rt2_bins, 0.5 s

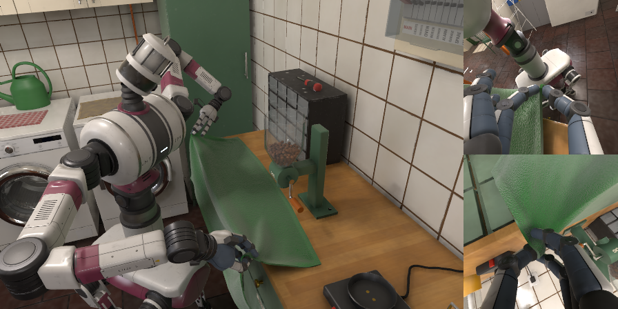R 610 -185 956, 35 67 -65, -60 70 39, 0, tips 0 -4 145, 23 -6 143, 0 13 149, -23 -6 143. L 51 402 958, -24 -81 -53, -74 51 -44, 3, tips 0 11 144, 23 -78 145, 0 -9 146, -23 -78 145. Camera 920 -774 1640, -43 76 -49, 88 47 -6

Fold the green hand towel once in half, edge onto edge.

0 112 117 131 126 127 128 255 128 128 128 128 128 128 128 128 128 128 128 128 113 118 130 110 131 128 255 128 128 128 128 128 128 128 127 128 128 128 128
